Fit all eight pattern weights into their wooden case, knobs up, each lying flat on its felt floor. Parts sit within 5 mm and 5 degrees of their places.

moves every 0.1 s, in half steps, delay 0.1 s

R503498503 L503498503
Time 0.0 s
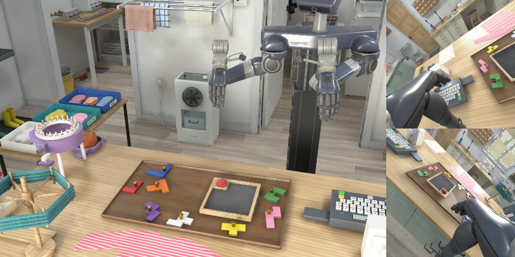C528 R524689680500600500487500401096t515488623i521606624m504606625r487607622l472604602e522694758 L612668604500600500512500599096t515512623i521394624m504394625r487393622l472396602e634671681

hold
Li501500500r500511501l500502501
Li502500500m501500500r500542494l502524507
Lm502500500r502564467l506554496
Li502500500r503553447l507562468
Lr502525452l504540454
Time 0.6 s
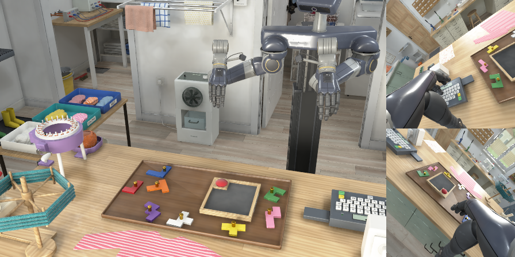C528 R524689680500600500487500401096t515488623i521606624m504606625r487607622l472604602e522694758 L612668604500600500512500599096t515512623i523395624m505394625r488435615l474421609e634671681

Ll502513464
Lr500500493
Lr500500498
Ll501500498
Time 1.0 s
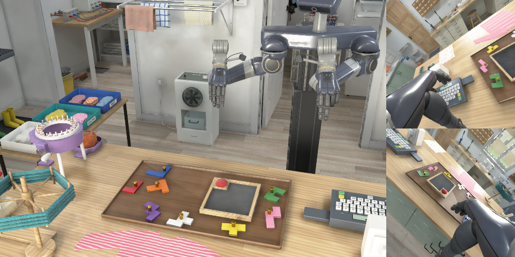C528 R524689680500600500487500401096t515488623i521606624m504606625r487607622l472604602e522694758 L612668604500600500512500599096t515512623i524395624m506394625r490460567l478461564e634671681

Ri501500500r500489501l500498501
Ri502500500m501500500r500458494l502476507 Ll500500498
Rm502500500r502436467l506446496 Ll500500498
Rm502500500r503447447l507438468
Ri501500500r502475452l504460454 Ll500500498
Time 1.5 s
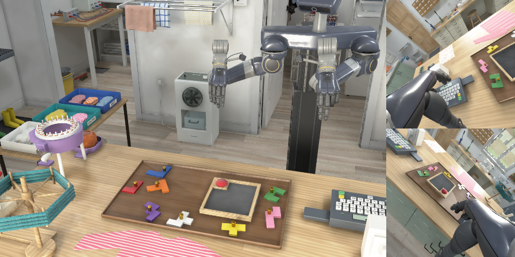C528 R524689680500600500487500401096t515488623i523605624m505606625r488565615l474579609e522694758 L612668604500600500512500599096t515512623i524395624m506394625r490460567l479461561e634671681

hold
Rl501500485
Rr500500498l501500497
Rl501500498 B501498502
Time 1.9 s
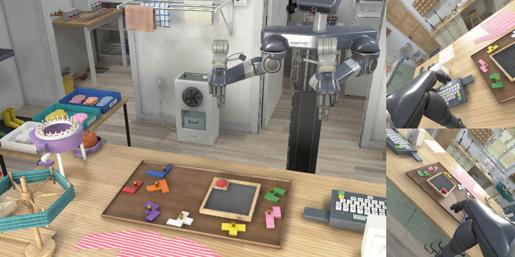C528 R524689680500600500487500401096t515488623i524605624m506606625r490540567l478539564e522694758 L612668604500600500512500599096t515512623i524395624m506394625r490460567l478461560e634671681

B503491506
Rr500500499l500500498 B506482511
Rl500500498 B510474516
B514466521
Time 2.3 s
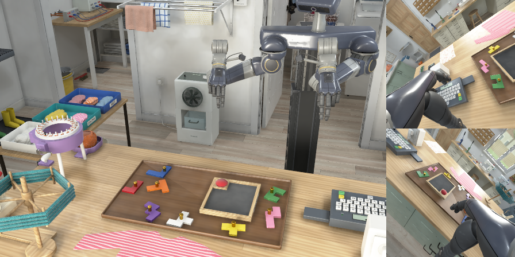C528 R522688678500600500489500401096t515488623i524605624m506606625r490540566l479539562e518694755 L612668603500600500511500599096t515512623i524395624m506394625r490460567l478461559e632671680

B516459526
B518454530
B520450533
B522446535
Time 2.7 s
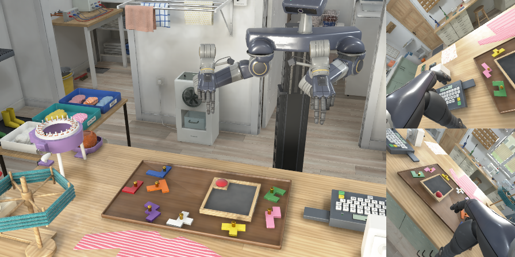C528 R509689663500600500497500400096t515488623i524605624m506606625r490540566l478539560e500694741 L604668595500600500503500600096t515512623i524395624m506394625r490460567l478461559e620671674

B522444536
B522444536
B522445536
B521447534
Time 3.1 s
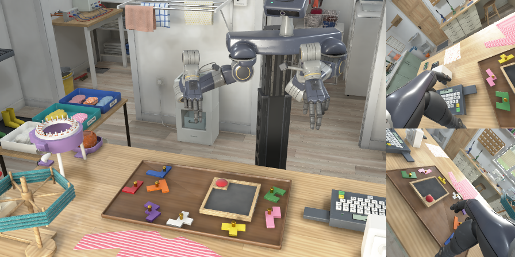C528 R495689642500600500508500400096t515488623i524605624m506606625r490540566l478539560e477694718 L596668585500600500492500600096t515512623i524395624m506394625r490460567l478461559e603671665

B520451532
B518456529
B515462525
B512468520
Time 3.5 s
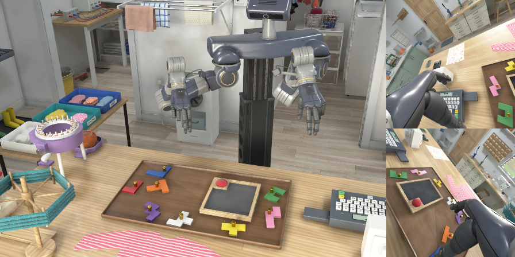C528 R484689622500600500518500402096t515488623i524605624m506606625r490540566l478539560e459694695 L591668574500600500482500598096t515512623i524395624m506394625r490460567l478461559e590671655

B509476516
B506484511
hold
hold
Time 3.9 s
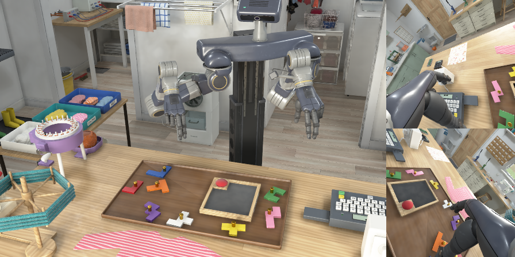C528 R479689611500600500523500403096t515488623i524605624m506606625r490540566l478539560e451694683 L588668569500600500477500597096t515512623i524395624m506394625r490460567l478461559e583671650

hold
hold
hold
hold
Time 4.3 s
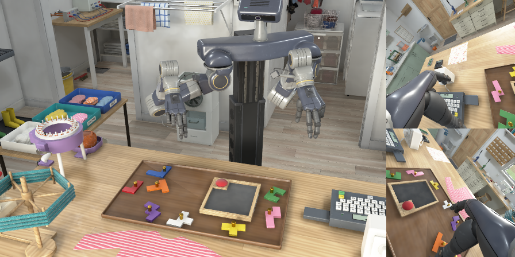C528 R480688611500600500523500403096t515488623i524605624m506606625r490540566l478539560e451694683 L589668570500600500477500597096t515512623i524395624m506394625r490460567l478461559e583671650

hold
hold
hold
R500504506t500506501i500490501m500493500 L506504508t500494501i500510501m500507500
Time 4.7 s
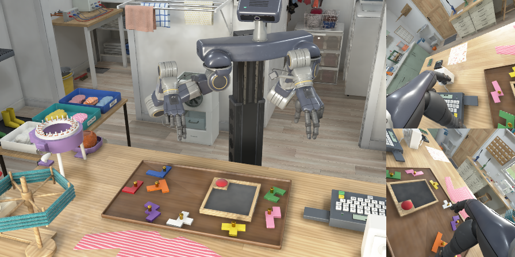C528 R479689611500600500523500403096t515488623i524605624m506606625r490540566l478539560e451694683 L588668569500600500477500597096t515512623i524395624m506394625r490460567l478461559e583671649

R496512507t500512501i500485501m500488500 L506512511500502500500t500488501i500515501m500512500
R490524510i500486500m500488500 L507522515i500514500m500512500
R488534513t500513500i500489500m500488500 L513532521500502500500t500487500i500511500m500512500
R485542519t500513500i500488500m500488500 L518542528500504500500t500487500i500512500m500512500
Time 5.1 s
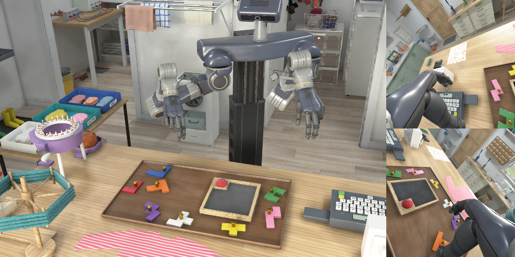C528 R478692612500600500523500403081t515498624i524591625m506596625r490540566l478539560e452697685 L589671571500600500478500598081t515502624i524409625m506404625r490460567l478461559e583675650

R482548522t500514500i500487500m500488500 L522548532t500486500i500513500m500512500
R481552523t500513500i500488500m500488500 L523550534500504500500t500487500i500512500m500512500
R481552520t500511500i500488500m500488500 L520550534500504500500t500489500i500512500m500512500
R481552520t500510500i500495500m500488500e540552522 L522550532500504500500t500490500i500505500m500512500
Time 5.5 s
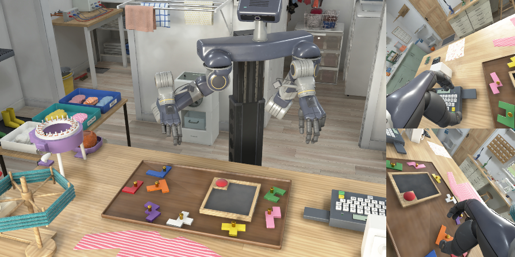C528 R474702616500600500522500403051t515513624i524577625m506582625r490540566l478539560e457707692 L593681577500600500481500598051t515487624i524423625m506418625r490460567l478461559e582687654

R479552522t500509500i500495500m500495500e551562508 L522550532t500491500i500505500m500505500
R481552520t500502500m500495500e561566497 L522550532500504500500t500498500m500505500
R481552520t500503500m500497500e562560493 L519550532t500497500
R481552520t500502499i500498499m500497499l501500499e563554492 L519550532500504500500t500498499i500502499m500503499r500500499
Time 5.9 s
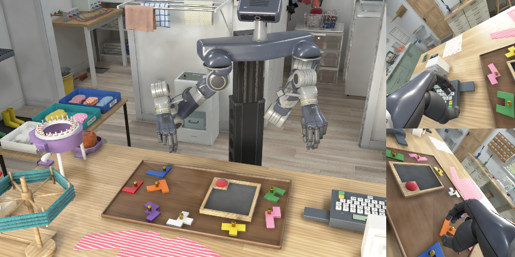C528 R469714620500600500523500403032t515523624i524570625m506572625r490540566l478539560e468720695 L598692583500600500484500599032t515477624i524430625m506428625r490460567l478461559e583698659

R479552522t501513497i499493498m500493498r500501498l501500498e563548489 L522550532t501487497i499507498m500507498r500500497l501499498
R479552522t500503500i500498500m500498500r500501500l500500499e562542488 L522550532500504500500t500497500i500502500m500502500r500500499l501500500
R482548522t501509499i500496500m500495499r500500498l500500498e555534489 L520548534t501491498i499504499m500505499r500500498l501500499
R483530520t499494502i501504501m500503501r500500501l500500501e535520492 L519544529501504501500t499506502i500496501m500497501r500500501l500500501
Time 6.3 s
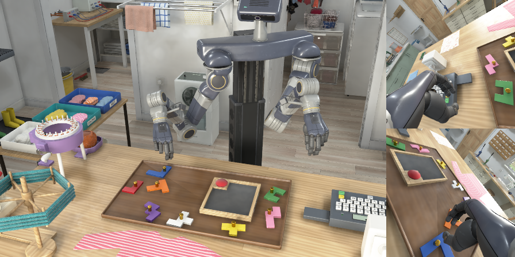C528 R464726624500600500523500403019t516531623i523565624m506565624r490540565l479539559e482730693 L602704590500600499486501599019t516469623i523435624m506435624r490460565l479461558e584709665

R483512517e517508494 L517540525r500500501l500500501
R488516513e518510493 L513532521500502500500
R492530509r500500501e530516492 L509522517
R497532506e531514494 L506512511
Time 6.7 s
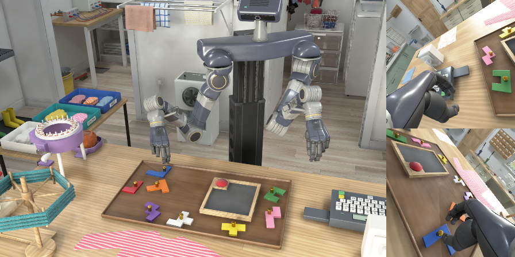C528 R461732627500600500523500403027t515526625i524568625m506568625r490540566l479539560e489734691 L605712595500600500488500599027t515474624i523432625m506432625r490460566l479461559e587716671

R499524504e524510495 L504504504
R500512503
hold
hold
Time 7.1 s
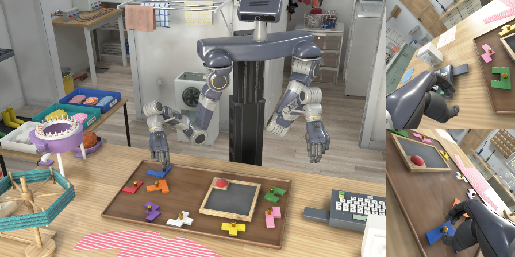C528 R460738628500600500523500403028t515525625i524568625m506568625r490540566l479539560e494736690 L606714596500600500489500599028t515475625i523432625m506432625r490460566l479461559e587718672

hold
L501500504
R501496504
R503496506
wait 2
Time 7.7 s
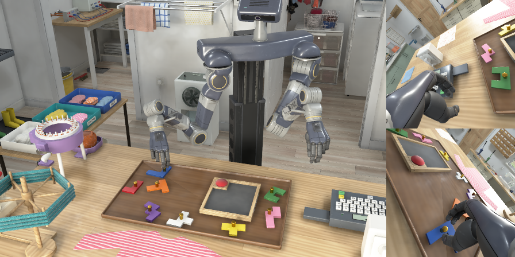C528 R460737628500600500523500403028t515525625i524569625m506568625r490540566l479539560e494736690 L606714596500600500489500599028t515475625i523432625m506432625r490460566l479461559e587718673

R501498501
hold
R501504501t500507500i500496500m500495500
R501516501499502501500e521508493
R501526501i500496500e531510488
R501528501t500506500i500495500m500495500e528508488
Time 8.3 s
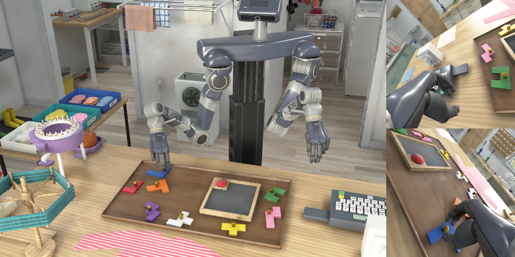C528 R460740628500600500522500402019t515531625i524565625m506564625r490540566l479539560e496737689 L606714596500600500489500599028t515475625i523432625m506432625r490460566l479461559e587718673

R501520501t500505500m500495500e520506491
R501508501t500501500i500495500
Ri500495500m500495500
R500498503i500495500m500495500
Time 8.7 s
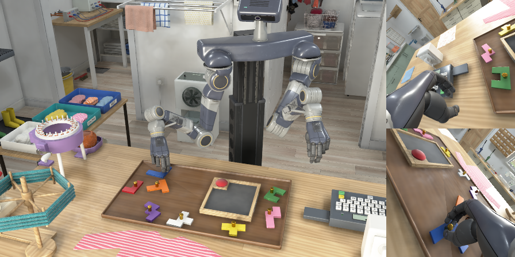C528 R460744628500600500522500402011t515534625i524560625m506559625r490540566l479539560e500738688 L606714596500600500489500599028t515475625i523432625m506432625r490460566l479461559e587718673

Ri500495500m500495500
Ri500495500m500501500
Ri500495500
Rt500504499i499499499m500498499
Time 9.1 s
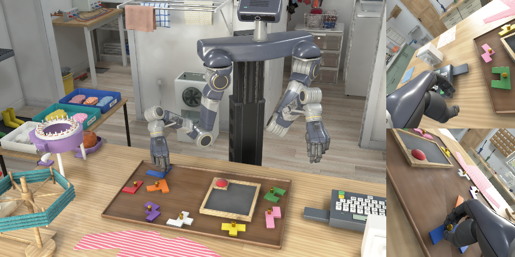C528 R460744628500600500522500402008t515532625i524555626m506557626r490540566l479539560e500738688 L606714596500600500489500599028t515475625i523432625m506432625r490460566l479461559e587718672

Rt501509498i499498499m500495499r500500499l500500499
Rt501508498i499499499r500500497l501500497
Ri499498499
Rt501508498i499497499m500496498r500500497
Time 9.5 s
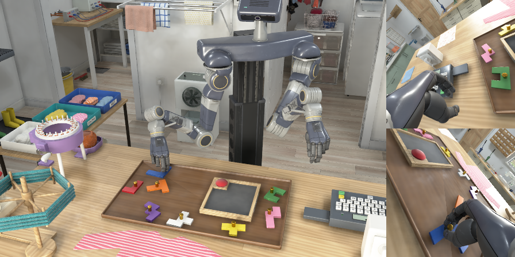C528 R460744628500600500522500402006t515534625i524554625m506556626r490540564l479539558e500738688 L606714596500600500489500599028t515475625i523432625m506432625r490460566l479461559e587718673

Rt501509497i499496498m500495497r500500497l501500497
R501486501
R503464503m500495498r500500497
R508448500499494501500r500500497l500500498
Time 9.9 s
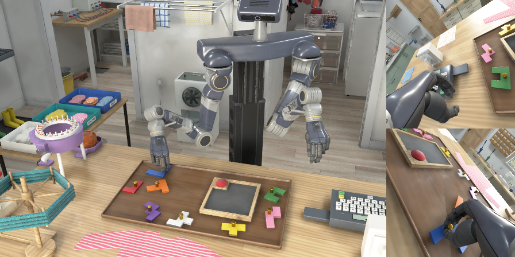C528 R460742628500600500522500402005t515535624i524554625m506556626r490540561l479539555e499738688 L606714596500600500489500599028t515475625i523432625m506432625r490460566l479461559e587718672

R521442495499482501500l500500498
R544450486497468503500t501509497i499496499m499493496r500501497l500501498
R569468477496456504500t501511497i499495499m499492496
R591482469496444504500l500501499
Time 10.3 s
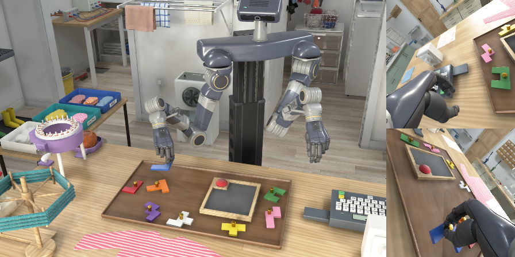C528 R467731625498600498538499408005t515535624i524554625m506556626r490540558l479540553e492735685 L606714596500600500489500599028t515475625i523432625m506432625r490460566l479461559e587718672

R610490461494438506500r500501499l500501499e494496489
R619496457493436504500m500492496e482492499
R624496455492434503500e462482499
R622496457492434503500r499501499l500501499e446472487
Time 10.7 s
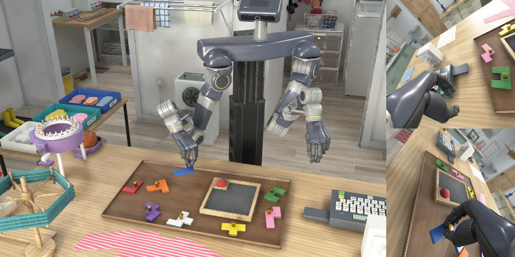C528 R490730615496600493576498435004t515536624i524554625m506556626r490541557l478541552e490734682 L606714596500600500489500599028t515475625i523432625m506432625r490460566l479461559e587718673

R622498457492436500500e441464469
R622498457493436499500e455462443
R622498457491436497500e476464421 L501498501
R617498457490436499500
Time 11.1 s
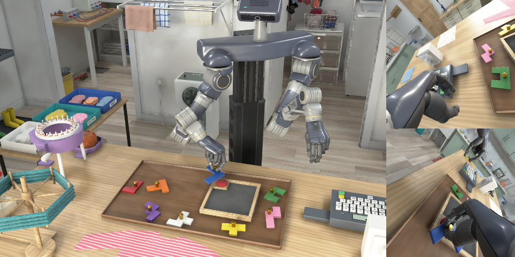C528 R517730605500599487598497480004t515536624i524554625m507556626r490542556l478542551e479727675 L606714596500600500489500599028t515475625i523432625m506432625r490460566l479461559e587718673

R608496460491440497500
R590500467493450496500
R565508476493460496500
R539518485494472497500
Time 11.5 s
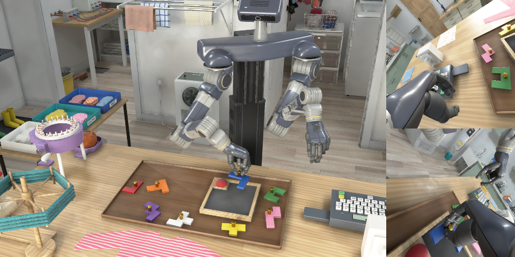C528 R539731597508598484598496521004t515536624i524554625m507556626r490542556l478542551e480719656 L606714596500600500489500599028t515475625i523432625m506432625r490460566l479461559e587718673

R521528493497484497500
R508526497t500511496i499496498m499491495r500501500
R504512501
R501500504497500500500
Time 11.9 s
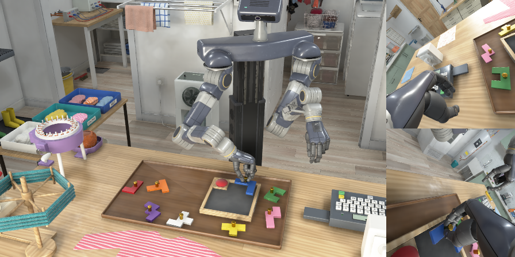C528 R543737595511598484595495532004t515536624i524553625m506556626r490542556l478542551e482719653 L606714596500600500489500599028t515475625i523432625m506432625r490460566l479461559e587718673

hold
R500496503
R500498503499500499500
R499500501496502496500
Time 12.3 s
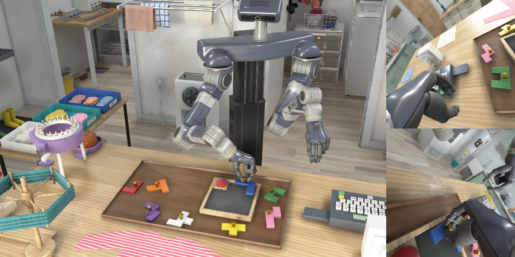C528 R543737595511598483595495532004t515536624i524553625m506556626r490543556l478542551e483720653 L606714596500600500489500599028t515475625i523432625m506432625r490460566l479461559e587718673

R499500501496502496500
R500502503
R503506503
R503512503
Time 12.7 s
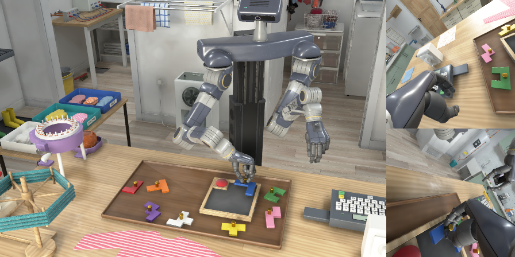C528 R542738595513597481595494531004t515536624i524553625m506556626r490543556l478542551e483721655 L606714596500600500489500599028t515475625i523432625m506432625r490460566l479461559e587718673

R503510503
R506506506
R510502507
R510498507
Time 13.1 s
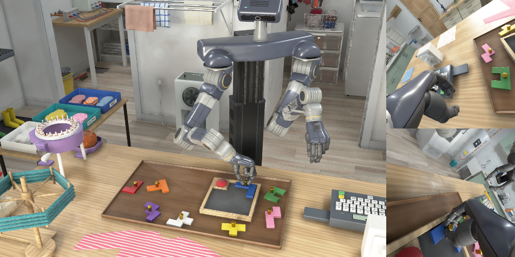C528 R543741595513597481595494531004t515536624i524553625m506556626r490543556l478542551e484722656 L606714596500600500489500599028t515475625i523432625m506432625r490460566l479461559e587718673

R506498506
R504498504t500510497i499497499m499490494
R503498503
R503498503
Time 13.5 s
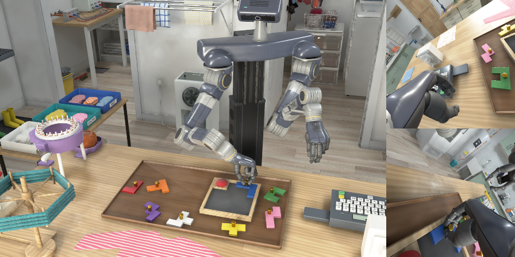C528 R544741596512597481595494531004t515535624i524553625m506555625r490543556l478542551e484722656 L606714596500600500489500599028t515475625i523432625m506432625r490460566l479461559e587718673

hold
hold
R503494503
R503492503499498501500
R504494504e493492493
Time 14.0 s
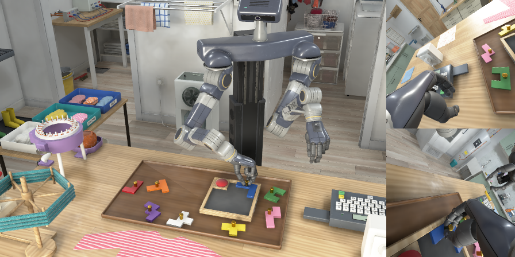C528 R544741596512597481595494531004t515535624i524553625m506555625r490543556l478542551e484722656 L606714596500600500489500599028t515475625i523432625m506432625r490460566l479461559e587718673

R504496504499498499500
R503496503499498499500
R503498503
hold
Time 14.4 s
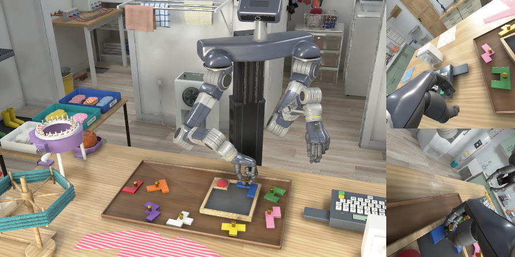C528 R544740596513597481594494533004t515535624i524553625m506555625r490543556l478542551e483722655 L606714596500600500489500599028t515475625i523432625m506432625r490460566l479461559e587718672

R501500504
hold
hold
hold
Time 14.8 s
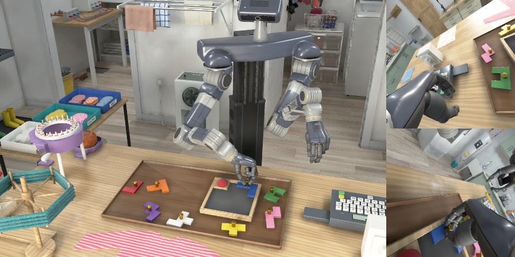C528 R545741596513597481594494533004t515535624i524553625m505555625r490543556l478542551e483722656 L606714596500600500489500599028t515475625i523432625m506432625r490460566l479461559e587718672

R503498503500500500500t500505499i499499500m500495498
Rt500499500i500499500m500499500
Rt500499500i500502500m500502500
R500496503t500498500i500503500m500503500
Rt500497500i500504500m500504499
